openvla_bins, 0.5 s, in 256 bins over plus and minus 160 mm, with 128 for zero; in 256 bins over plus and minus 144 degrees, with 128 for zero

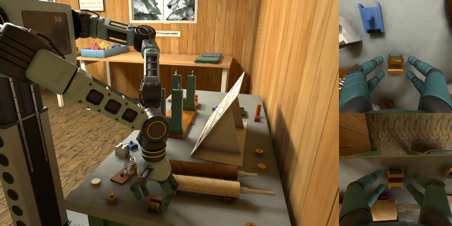R -40 233 644, 0 93 36, -96 -11 27, 49, tips 19 -33 131, 19 33 131, -19 33 131, -19 -33 131. L -63 128 922, 0 93 36, 75 -24 62, 49, tips 19 33 131, 19 -33 131, -19 -33 131, -19 33 131. Base. Camera 481, 1 -93 -36

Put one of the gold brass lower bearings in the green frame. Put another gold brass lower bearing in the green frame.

128 130 129 128 128 128 83 128 138 128 128 118 128 128 118 128 128 138 128 128 130 129 128 128 128 83 128 118 128 128 138 128 128 138 128 128 119 128 128 128 128
